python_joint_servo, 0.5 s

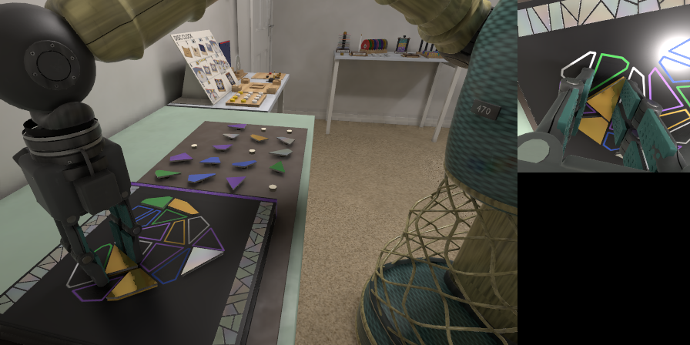R joints 114 -12 37 54 -32 -67 88, 893 197 845, 0 0 -100, -73 -68 0, 33. Torso joints 511. Camera 743 477 1110, -13 -86 -50, -99 15 0
arm.servo_j([1.995, -0.217, 0.650, 0.948, -0.550, -1.162, 1.538])
arm.gripper.move(0.033)
torso.move(0.511)

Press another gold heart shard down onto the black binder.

arm.servo_j([1.994, -0.218, 0.650, 0.944, -0.549, -1.164, 1.536])
arm.gripper.move(0.048)
